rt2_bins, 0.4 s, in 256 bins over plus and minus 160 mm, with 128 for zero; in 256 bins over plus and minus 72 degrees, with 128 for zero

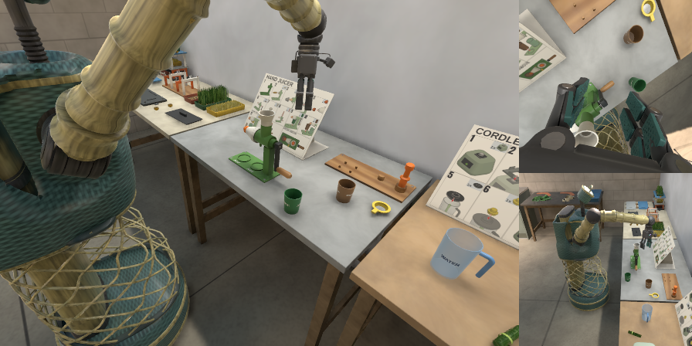R 716 -304 300, -8 -13 -99, -69 -71 15, 63. Base. Camera 116 -908 586, 48 67 -56, 83 -56 3

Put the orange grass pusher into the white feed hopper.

0 177 73 123 124 131 137 128 128 128 128
